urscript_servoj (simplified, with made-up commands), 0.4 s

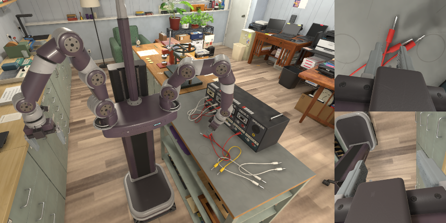R joints 70 0 7 130 0 44 -70, 150 -435 303, 0 0 -100, 0 -100 0, 94. L joints 57 33 35 103 -19 27 171, 175 429 72, -28 -15 -95, -49 87 0, 30. Torso joints 823. Base. Camera 831 -154 889, -73 30 -62, 39 92 0
right: servoj([1.2229, -0.0073, 0.1189, 2.2711, 0.0000, 0.7599, -1.2228])
right: rq_move(0)
left: servoj([0.9970, 0.5757, 0.6128, 1.7900, -0.3393, 0.4676, 2.9836])
left: rq_move(173)
set_torso([0.823])
set_base([0.000, 0.000, 0.0000])

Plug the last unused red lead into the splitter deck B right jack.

right: servoj([1.2227, -0.0002, 0.1069, 2.2773, -0.0001, 0.7587, -1.2226])
left: servoj([0.9766, 0.6175, 0.7013, 1.7053, -0.4520, 0.4944, 3.0248])
left: rq_move(189)
